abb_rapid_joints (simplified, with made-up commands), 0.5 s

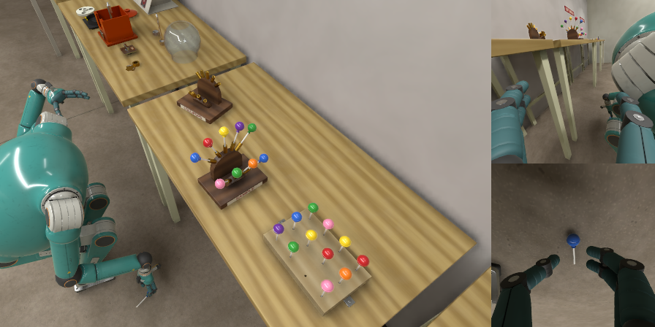R joints 21 9 4 94 1 -81 71, 248 -301 78, -21 -11 -97, 40 -92 2, 40, tips 0 -29 145, 12 28 146, -12 28 146. L joints 2 27 96 132 -22 93 -145, 231 352 739, 53 -85 -7, -84 -51 -18, 126, tips 0 75 145, 12 -74 147, -12 -74 147. Torso joints 69. Base. Camera 439 -1043 1690, 28 59 -76, 90 -43 0
T_ROB_R: MoveAbsJ [21.3,8.8,4.4,94.5,0.9,-81.4,70.7], v10, fine, tool0;
T_ROB_R: g_MoveTo 39.6;
T_ROB_R: Set_thumb [0.0,-29.0,145.2];
T_ROB_R: Set_index [11.5,27.8,146.2];
T_ROB_R: Set_middle [-11.5,27.6,146.3];
T_ROB_L: MoveAbsJ [2.2,26.6,96.3,131.6,-21.8,92.9,-144.6], v10, fine, tool0;
T_ROB_L: g_MoveTo 126.1;
T_ROB_L: Set_thumb [0.0,75.1,145.4];
T_ROB_L: Set_index [11.5,-74.1,146.5];
T_ROB_L: Set_middle [-11.5,-74.1,146.5];
Set_torso [68.6];
Set_base [0.0,0.0,0.0];

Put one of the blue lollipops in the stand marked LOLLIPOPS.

T_ROB_R: MoveAbsJ [25.5,8.5,4.7,81.3,0.2,-72.2,71.0], v150, fine, tool0;
T_ROB_R: g_MoveTo 40.7;
T_ROB_R: Set_thumb [0.0,-30.3,145.4];
T_ROB_R: Set_index [11.5,28.3,146.3];
T_ROB_R: Set_middle [-11.5,28.1,146.4];
T_ROB_L: MoveAbsJ [2.2,26.6,96.2,131.7,-21.8,92.9,-144.6], v10, fine, tool0;
Set_base [0.1,-0.2,0.0];
